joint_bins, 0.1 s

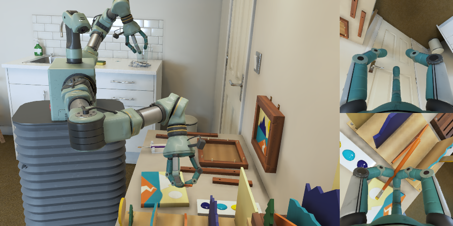R joints 108 89 -105 119 116 -136 -104, 334 -591 105, 0 -51 -86, -100 -1 0, 4, tips 0 -15 133, 6 5 132, -6 5 132. L joints 152 55 -95 121 -109 134 156, 333 279 392, 40 8 -91, -70 67 -24, 47, tips 0 32 147, 27 -16 146, -27 -16 146. Torso joints 266. Base. Camera 95 -1354 593, 23 92 -31, 97 -23 4

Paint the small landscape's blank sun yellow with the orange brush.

128 128 128 128 128 128 128 0 128 128 128 128 128 128 128 128 128 128 128 128 128 128 128 128 85 128 128 128 128 128 128 128 128 128 128 128 128 128
